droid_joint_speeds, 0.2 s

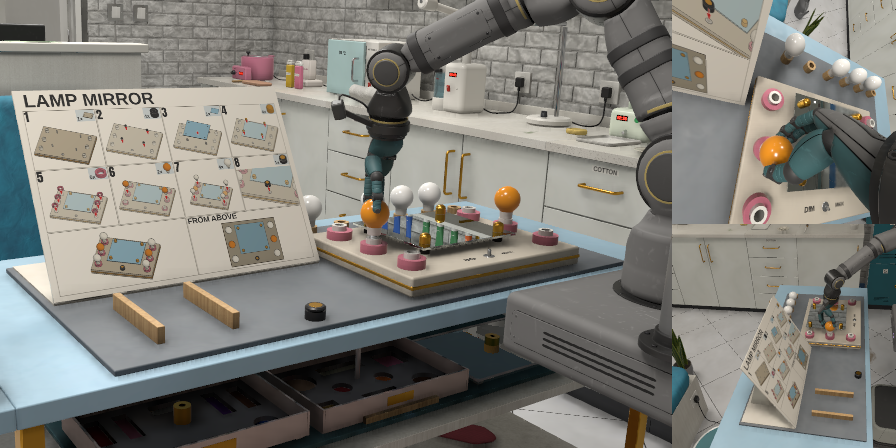R joints -6 25 23 96 -21 58 72, 456 189 945, -38 26 -89, 74 -49 -46, 34, tips 12 14 104, 21 60 106, 5 61 105. Torso joints 538. Base. Camera -549 951 1234, 80 -55 -24, -56 -83 4

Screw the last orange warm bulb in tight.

[-0.31, 0.00, -0.31, -0.04, 0.20, 0.35, 2.13, 0.77, 0.000, 0.000, 0.000, 0.000, 0.000, 0.000, 0.000, 0.000, 0.000, 0.001, 0.000, 0.000, 0.00]
